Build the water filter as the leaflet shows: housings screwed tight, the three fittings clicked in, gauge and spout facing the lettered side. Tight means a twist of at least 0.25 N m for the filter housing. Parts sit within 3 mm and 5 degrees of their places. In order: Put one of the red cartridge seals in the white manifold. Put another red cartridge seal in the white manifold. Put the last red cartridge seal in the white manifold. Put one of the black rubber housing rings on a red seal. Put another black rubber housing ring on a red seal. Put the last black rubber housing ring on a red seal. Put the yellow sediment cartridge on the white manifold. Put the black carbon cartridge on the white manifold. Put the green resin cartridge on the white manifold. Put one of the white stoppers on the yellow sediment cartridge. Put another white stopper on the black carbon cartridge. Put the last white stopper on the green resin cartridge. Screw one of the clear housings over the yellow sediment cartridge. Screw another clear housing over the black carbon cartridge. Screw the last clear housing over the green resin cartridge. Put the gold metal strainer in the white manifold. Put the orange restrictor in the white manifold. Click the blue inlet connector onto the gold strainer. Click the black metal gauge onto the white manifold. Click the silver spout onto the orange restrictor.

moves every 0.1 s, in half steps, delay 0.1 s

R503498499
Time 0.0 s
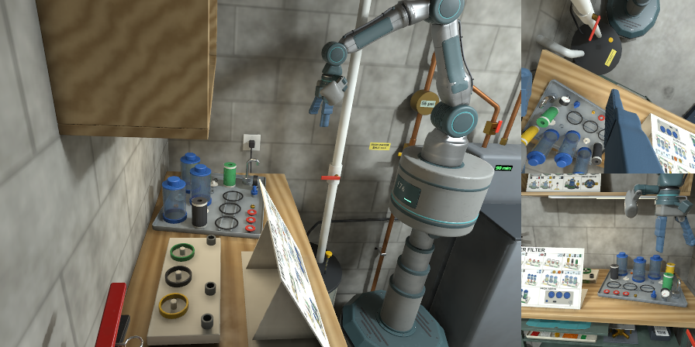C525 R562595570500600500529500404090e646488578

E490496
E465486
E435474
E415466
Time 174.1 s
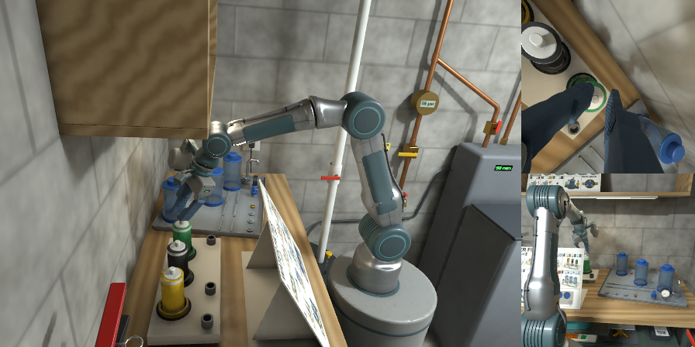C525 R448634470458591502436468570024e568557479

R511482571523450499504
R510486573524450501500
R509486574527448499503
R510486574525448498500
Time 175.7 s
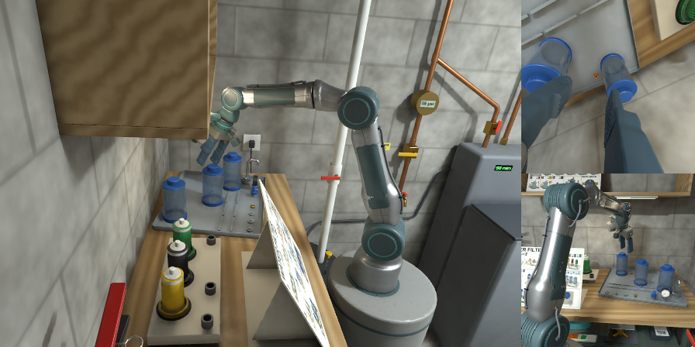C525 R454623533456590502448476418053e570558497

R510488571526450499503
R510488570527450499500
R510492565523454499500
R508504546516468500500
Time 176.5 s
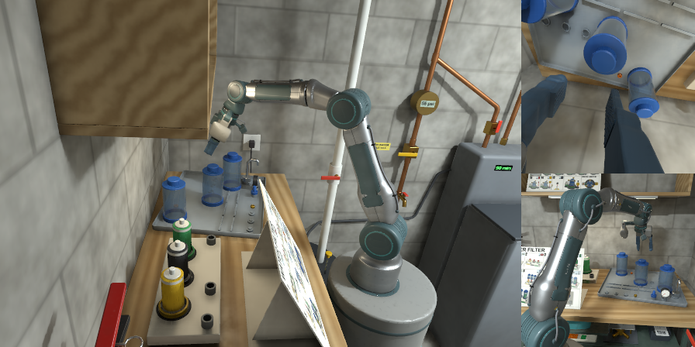C525 R456624554456590502495500400056e566561505

hold
hold
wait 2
R502498496
hold
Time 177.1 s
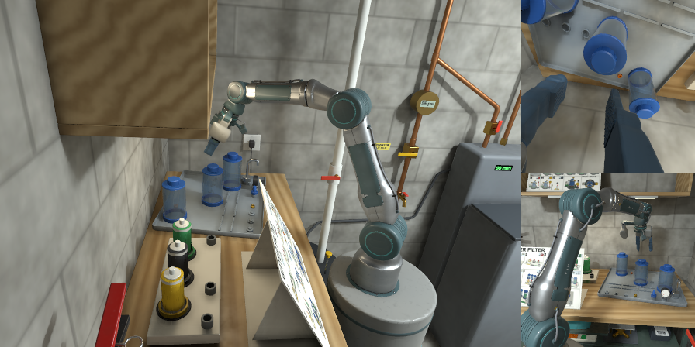C525 R456624554456590502495500400056e566561505

hold
hold
R502502498
R502514498e496520502
R502528498e496538502
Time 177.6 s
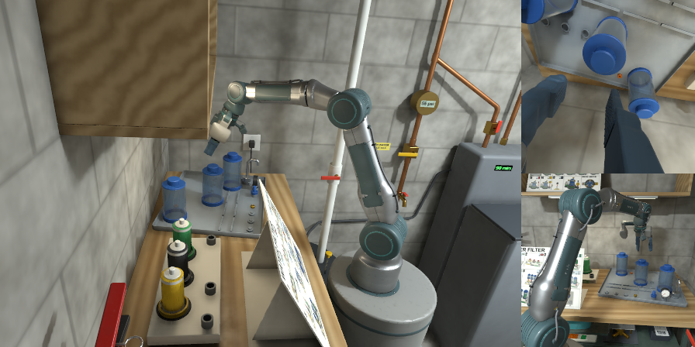C525 R456625554456590502495500400056e566562505

R502534500e496542502
R502524500e496530502
Re496514502
R502498498
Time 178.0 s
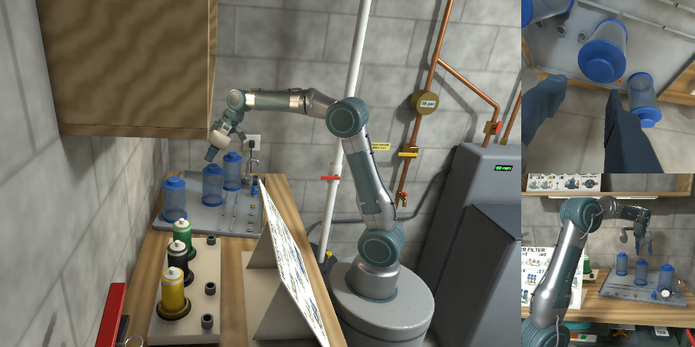C525 R456631554456590502495500400056e567568505

hold
hold
R502502498
R502512496
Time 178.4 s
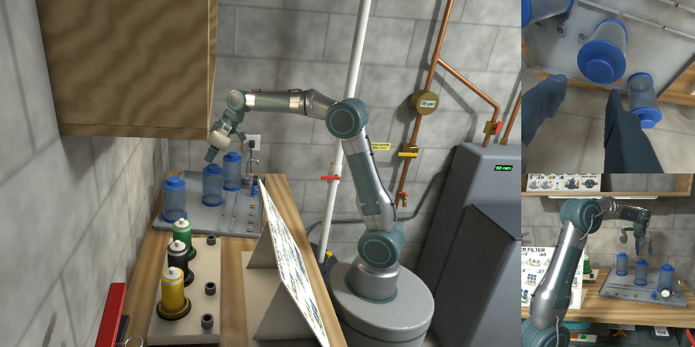C525 R456631554456590502495500400056e566568505

R502526496
R504536496500498500500
R502536498
R502528500
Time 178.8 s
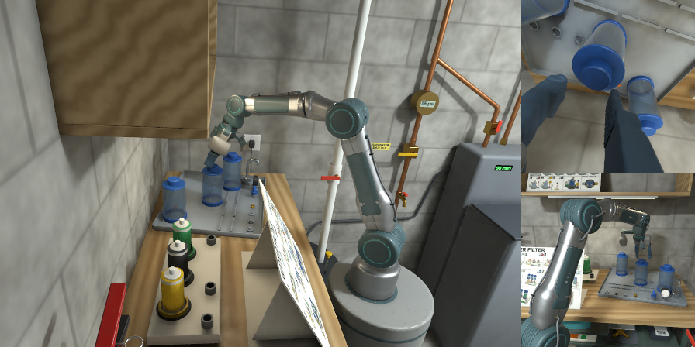C525 R456638553456590502496500400056e566568505

R502518502
R504508500
hold
R502498498
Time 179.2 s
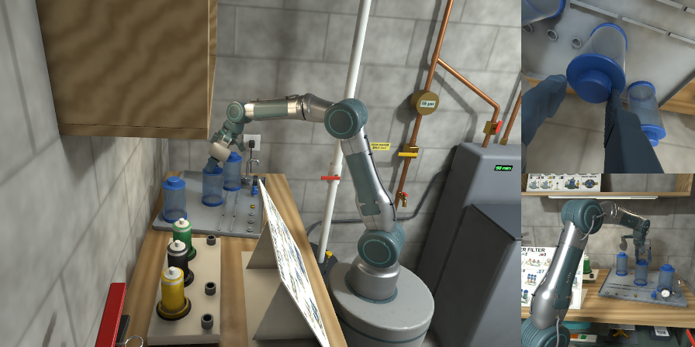C525 R457641553456590502496500400056e566568505

R500498498500500500476
hold
hold
R502498500
